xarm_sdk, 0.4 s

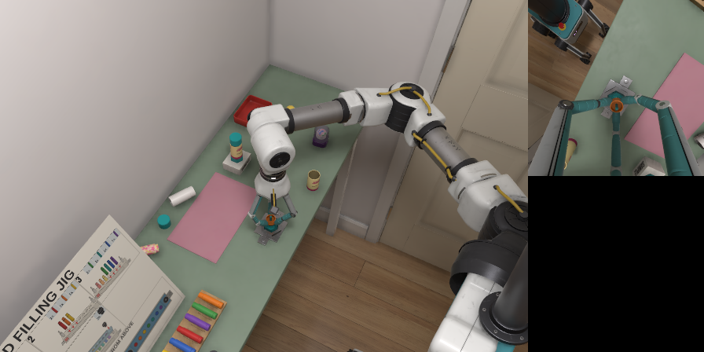R 550 -94 44, 0 0 -100, 99 14 0, 19, tips 0 -15 198, 15 8 199, -13 8 199. Base. Camera 164 471 1161, 35 -48 -81, -81 -59 0
arm.set_servo_cartesian([550.0, -94.3, 43.8, 179.9, 0.1, 98.3])
arm.set_gripper_position(93)
arm.move_thumb(0.0, -14.9, 198.3)
arm.move_index(15.1, 7.8, 198.9)
arm.move_middle(-13.5, 8.3, 199.1)
base.move(0.0, 0.0, 0.0)

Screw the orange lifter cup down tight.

arm.set_servo_cartesian([550.1, -94.2, 42.2, 180.0, 0.2, 38.3])
arm.set_gripper_position(20)
arm.move_thumb(0.0, 2.9, 192.4)
arm.move_index(-10.2, -4.7, 188.9)
arm.move_middle(11.1, -6.2, 188.2)
base.move(-0.1, 0.0, 0.0)
